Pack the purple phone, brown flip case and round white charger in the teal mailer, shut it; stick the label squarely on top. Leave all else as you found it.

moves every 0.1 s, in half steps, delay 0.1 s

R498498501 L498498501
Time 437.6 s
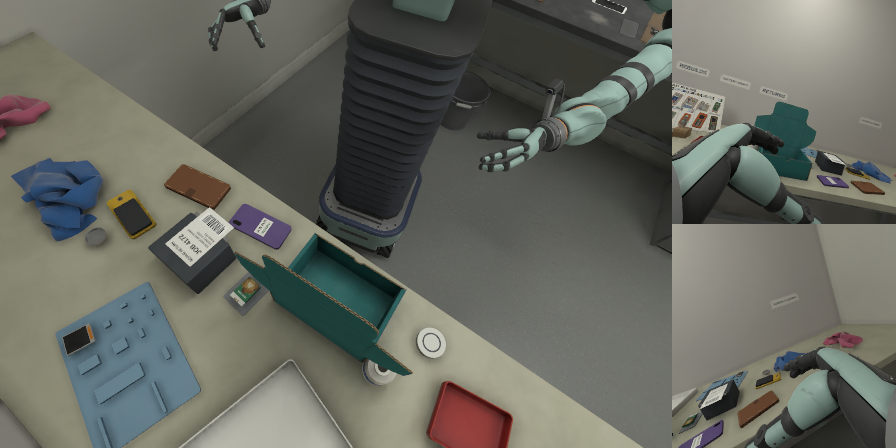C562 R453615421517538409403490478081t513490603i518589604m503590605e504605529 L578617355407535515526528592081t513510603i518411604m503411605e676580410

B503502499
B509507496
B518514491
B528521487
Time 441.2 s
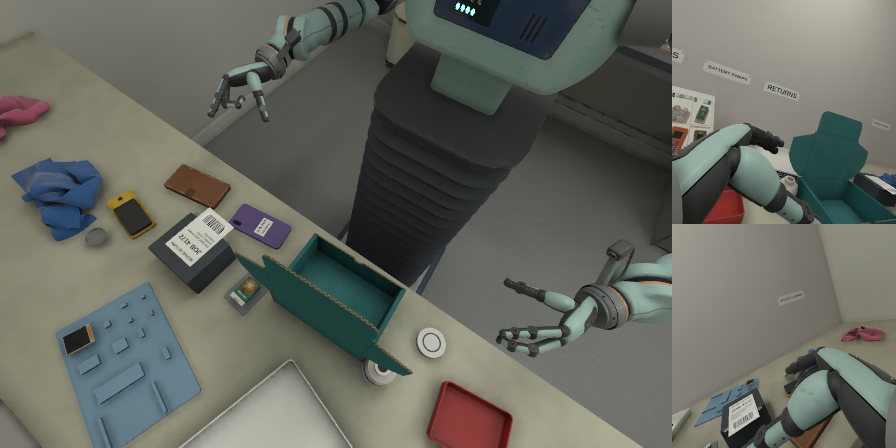C562 R460615367499538407401490497060t513489603i513588604m505536563e532605463 L571617278412535533543528586081t513510603i518411604m503411605e678580313

R471554489527488501500
R463564489532486500500
R462562487532484500500
R463556489533482502500
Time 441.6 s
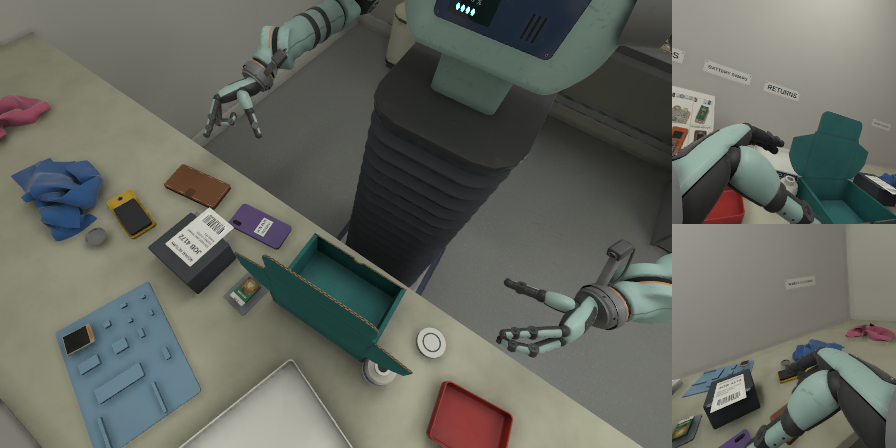C562 R454629364508557418402491484060t513489603i513588604m505536563e516606464 L571617278412535533543528586081t513510603i518411604m503411605e678580313

R466552489533480502500
R466546489530478501500
R467540491527476501500
R466532492526474502500
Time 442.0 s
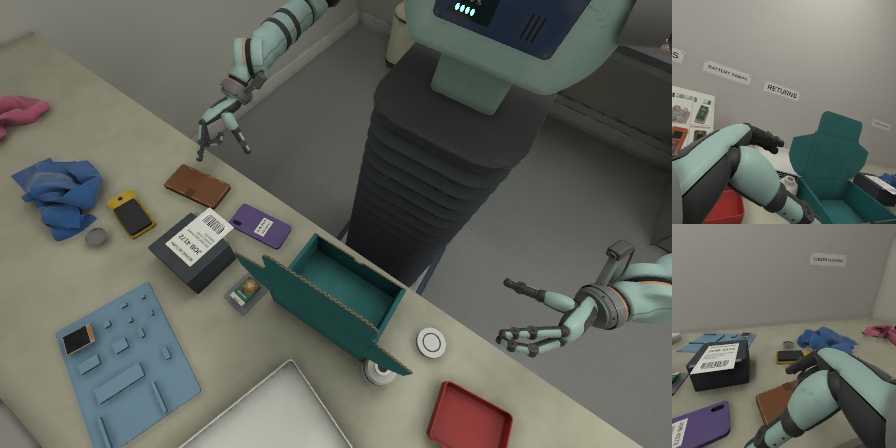C562 R447640362520574435406496466060t513489603i513588604m505536563e495601463 L571617278412535533543528586081t513510603i518411604m503411605e678580313

R466526492524472503500
R467520491521472503500
R467512491519470504500
R467506491517468503500
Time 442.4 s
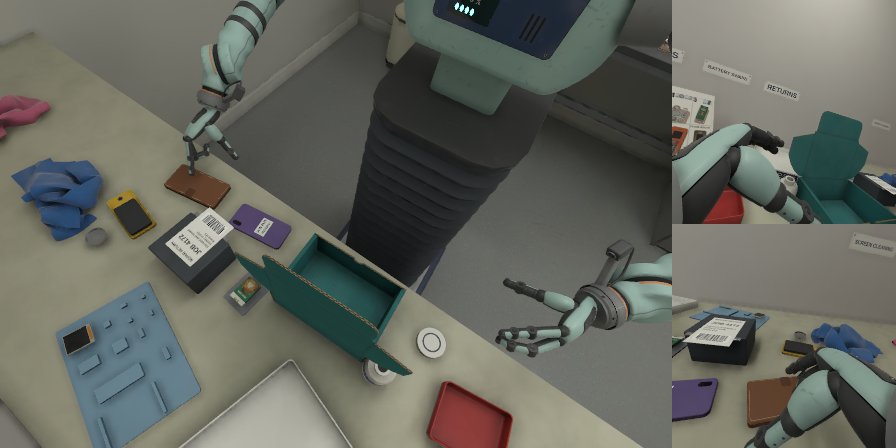C562 R440646361530583454416500446060t513489603i513588604m505536563e473588459 L571617278412535533543528586081t513510603i518411604m503411605e678580313

R467500491514466503500
R468492492512466504500
R467484494508466504500
R471478493503468505500
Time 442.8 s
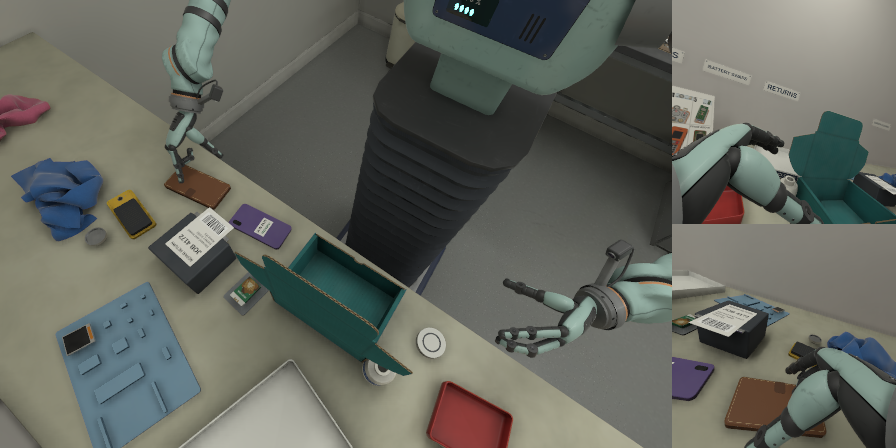C562 R432646360537588470432504426060t513489603i513588604m505536563e457574450 L570618278412535533543528586081t513510603i518411604m503411605e678580313

R476474492502468506500
R477474491499468506500
R480480492498468504500
R492506491498476504500
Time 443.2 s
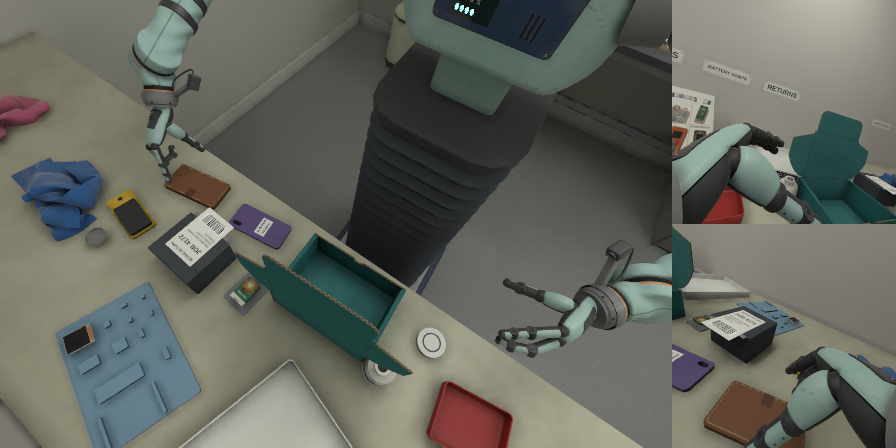C562 R427641358540589479452501412060t513489603i513588604m505536563e456576445 L571617278412535533543528586081t513510603i518411604m503411605e678580313

R503534491498488504500
R510542493499496503500
R509536496
R507520500
